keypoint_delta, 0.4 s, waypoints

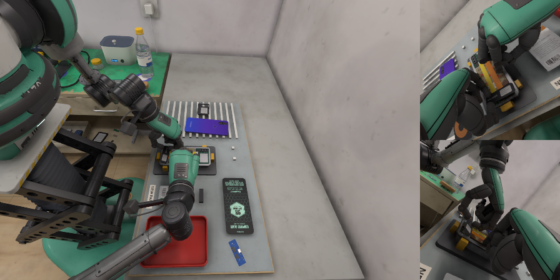R -60 487 338, -2 76 65, -1 -65 76, 0, tips 21 44 80, 18 45 124, 6 44 74, -10 40 66, -22 38 60. L -111 496 385, -19 98 0, -98 -19 -4, 3, tips 18 -34 105, 18 -60 107, 7 -43 68, -10 -41 61, -21 -40 55. Base. Camera 538, 5 75 66, 100 -6 0

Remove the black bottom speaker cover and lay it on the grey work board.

R500507500500501498500501498t500500500i502490495m500500500r500500500l500500500 L483488500533508501543501501t500500501i500499501m500499505r499499504l500500503 B500500500
